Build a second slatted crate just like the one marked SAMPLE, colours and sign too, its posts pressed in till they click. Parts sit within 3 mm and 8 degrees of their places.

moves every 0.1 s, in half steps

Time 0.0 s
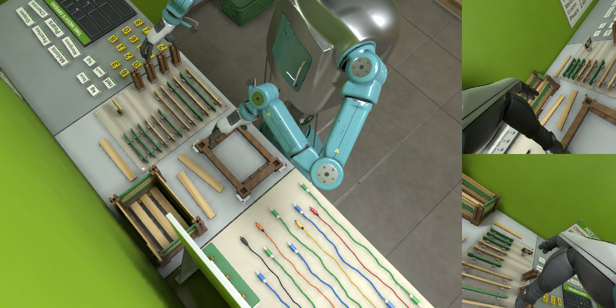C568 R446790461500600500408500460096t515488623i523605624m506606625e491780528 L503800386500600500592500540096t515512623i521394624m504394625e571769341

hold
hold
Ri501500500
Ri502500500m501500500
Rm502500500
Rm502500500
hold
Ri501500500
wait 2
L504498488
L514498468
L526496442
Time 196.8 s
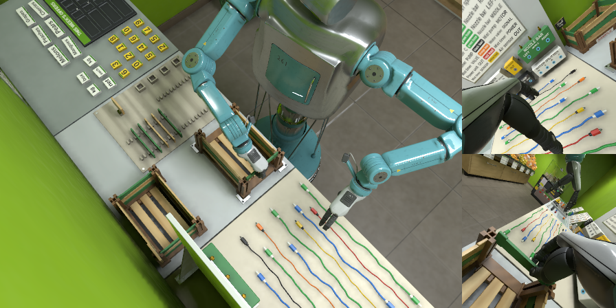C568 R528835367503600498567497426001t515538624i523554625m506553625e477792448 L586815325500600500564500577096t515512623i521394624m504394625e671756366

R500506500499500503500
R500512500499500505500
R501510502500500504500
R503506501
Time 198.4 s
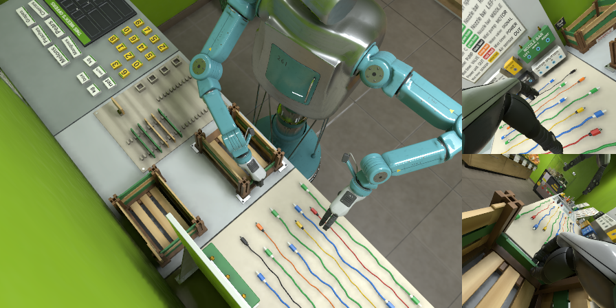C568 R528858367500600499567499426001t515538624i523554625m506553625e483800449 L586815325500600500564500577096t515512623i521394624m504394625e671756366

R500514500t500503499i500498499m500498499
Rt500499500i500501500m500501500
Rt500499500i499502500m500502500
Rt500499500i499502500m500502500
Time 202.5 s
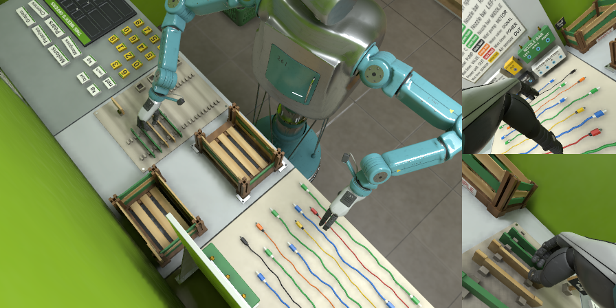C568 R426857424494600494424492435015t515531624i524562625m507562625e460793513 L586815325500600500564500577096t515512623i521394624m504394625e671756366

hold
hold
R500500500
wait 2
R501510502
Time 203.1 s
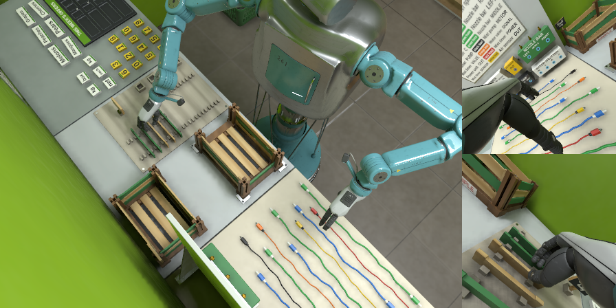C568 R426857423494600494424491435015t515531624i524562625m507562625e460793512 L586815325500600500564500577096t515512623i521394624m504394625e671756366

R501522502
R503528501501502502500
R503524501
R501516502500500500500
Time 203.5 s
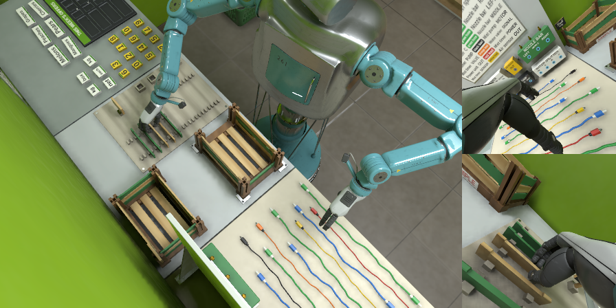C568 R426862424493600495424491436015t515531624i524562625m507562625e461796511 L586815325500600500564500577096t515512623i521394624m504394625e671756366

hold
hold
Rt500503500i500499500m500498500
Rt500505500i500496500m500495500
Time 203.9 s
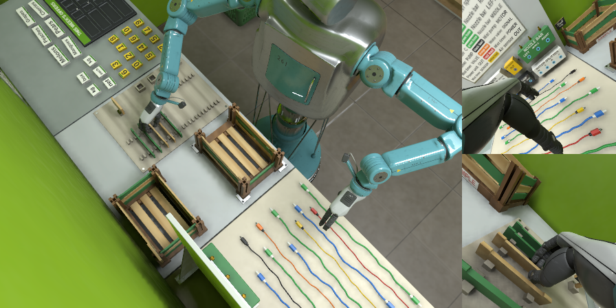C568 R426862424493600494424491435013t515533624i524561625m507560625e461796512 L586815325500600500564500577096t515512623i521394624m504394625e671756366

Rt500505500
Rt500505500i500496500m500496500
Rt500504500i500496500m500495500
Rt500504500i500496500
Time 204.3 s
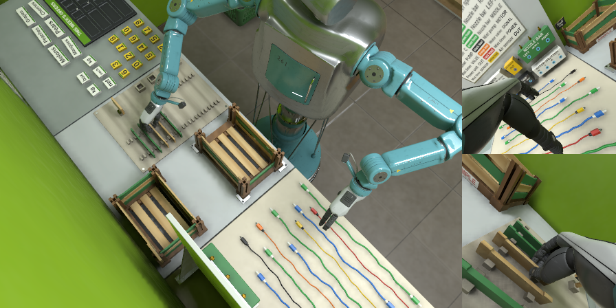C568 R426863424493600495424491435004t515537625i524556625m507555626e461796512 L586815325500600500564500577096t515512623i521394624m504394625e671756366

Rt500499500i500496500m499500500
hold
Rt501508497i499498499m499496498
Rt501515495i499497498m500493497
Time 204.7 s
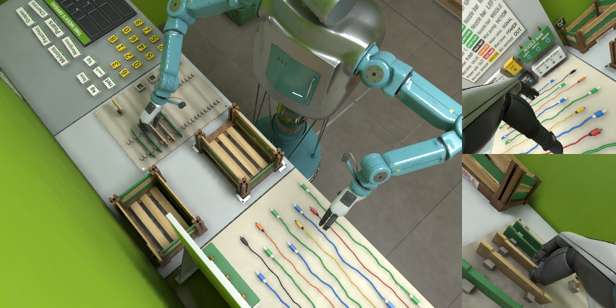C568 R426863424493600495424491435002t515537624i524555625m506555625e461796512 L586815325500600500564500577096t515512623i521394624m504394625e671756366

Rt502519493i498494497m500491496
Rt502517494
hold
hold
R499482498
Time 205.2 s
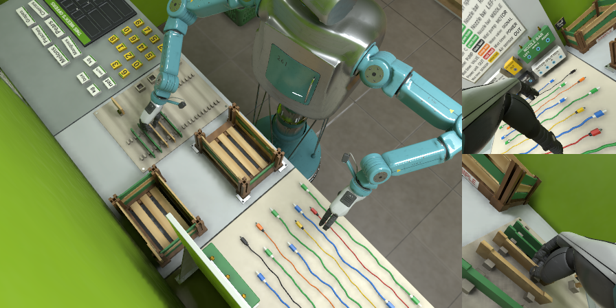C568 R426863424493600495424491435001t515539624i523555625m507555625e461796512 L586815325500600500564500577096t515512623i521394624m504394625e671756366

R501462497
R507436496500498500500e485466509
R516418492500494500500
R529408483500486500500
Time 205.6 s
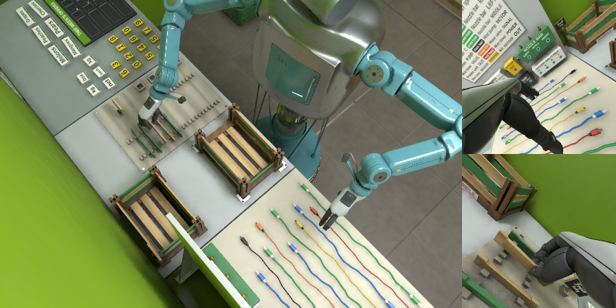C568 R428850423493600494425491434001t515539624i523555625m507554625e458790513 L586815325500600500564500577096t515512623i521394624m504394625e671756366

R546410472501478497500
R563418465501472497500
R573430459499466498500
R582444453499464498500
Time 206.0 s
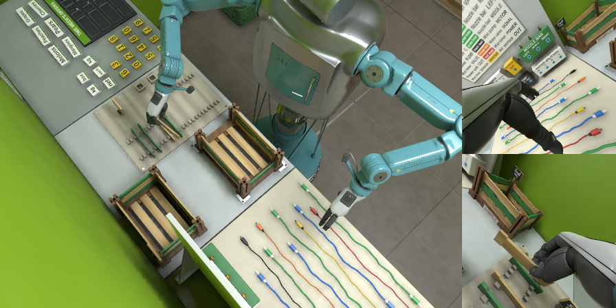C568 R440833416495600493440491421001t516539624i523555625m507554625e456785512 L586815325500600500564500577096t515512623i521394624m504394625e671756366

R583454452501462497500
R584464450501462497500
R584470450501462497500
R585476451500462496500t501515495e495502449
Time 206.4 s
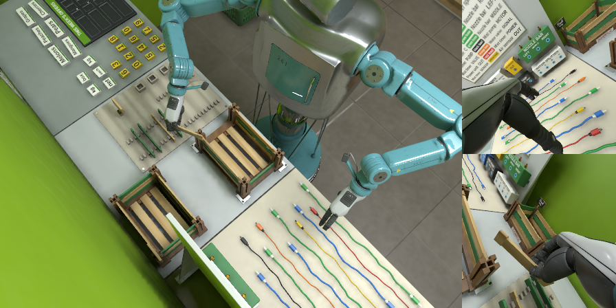C568 R458825406498600493464493407001t516539624i523555625m507554625e455786504 L586815325500600500564500577096t515512623i521394624m504394625e671756366

R585480451500460496500e497500448
R585484451499460498500
R585488451499462498500
R583492452501462497500
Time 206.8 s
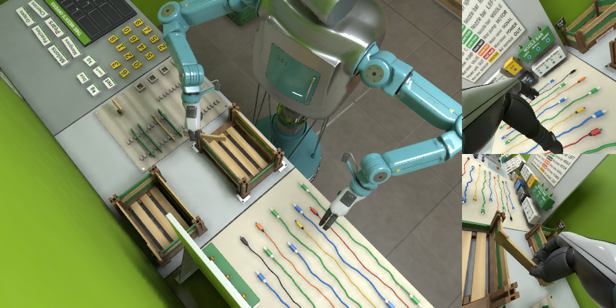C568 R477821395502600493492493401001t515539624i523555625m507554625e455787491 L586815325500600500564500577096t515512623i521394624m504394625e671756366

R582494451501462497500
R585498451498462497500
R585500451498462497500
R583502452501462497500
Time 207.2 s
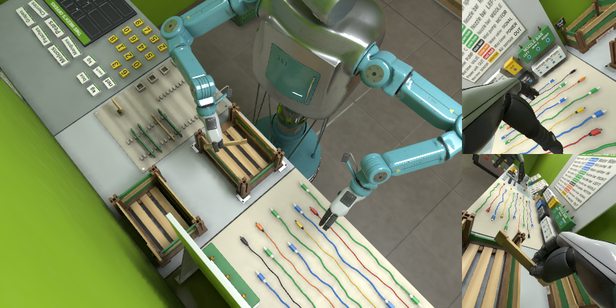C568 R495821385506600494520493402001t515539624i523555625m507554625e459789477 L586815325500600500564500577096t515512623i521394624m504394625e671756366

R585506451501462497500
R584508450499462498500
R585512451499462498500
R585518451498462497500
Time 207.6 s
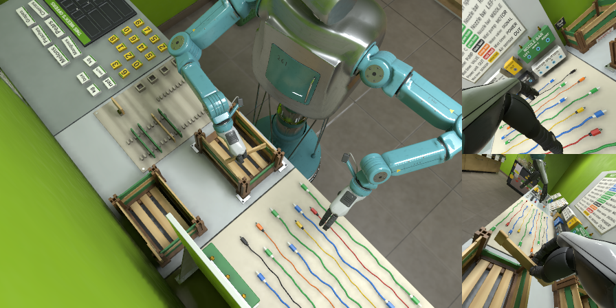C568 R513822375509600496547493412001t515539624i523555625m507554625e466790461 L586815325500600500564500577096t515512623i521394624m504394625e671756366

R580524454498464497500
R560528464499474498500
R538528477500484500500
R518518491500492500500e511500487
